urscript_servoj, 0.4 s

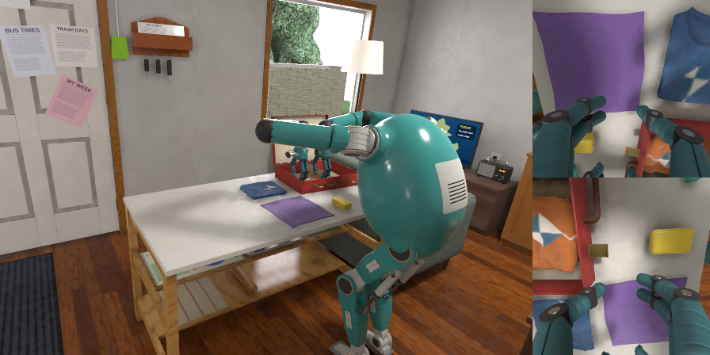R joints 110 29 -79 103 89 -85 -79, 395 61 137, -1 0 -100, -100 7 1, 42, tips 0 -30 145, 12 29 146, -12 29 147. L joints 94 74 -70 126 -91 84 70, 409 195 141, 0 -1 -100, 100 -7 0, 42, tips 0 30 145, 12 -29 147, -12 -29 147. Torso joints 407. Base. Camera -721 1227 684, 75 -56 -34, -58 -81 6
servoj([1.9255, 0.5123, -1.3718, 1.7912, 1.5485, -1.4874, -1.3768]) # right
rq_move(170) # right
set_thumb([0.000, -0.030, 0.145]) # right
set_index([0.012, 0.029, 0.146]) # right
set_middle([-0.012, 0.029, 0.147]) # right
servoj([1.6418, 1.2917, -1.2257, 2.2050, -1.5945, 1.4598, 1.2215]) # left
rq_move(170) # left
set_thumb([0.000, 0.030, 0.145]) # left
set_index([0.012, -0.029, 0.147]) # left
set_middle([-0.012, -0.029, 0.147]) # left
set_torso([0.407])
set_base([0.000, 0.000, 0.0000])

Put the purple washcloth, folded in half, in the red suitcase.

servoj([1.9194, 0.3650, -1.3991, 1.7282, 1.5046, -1.4722, -1.3066]) # right
rq_move(171) # right
servoj([1.5196, 1.4791, -1.2298, 2.3108, -1.6433, 1.3673, 1.1503]) # left
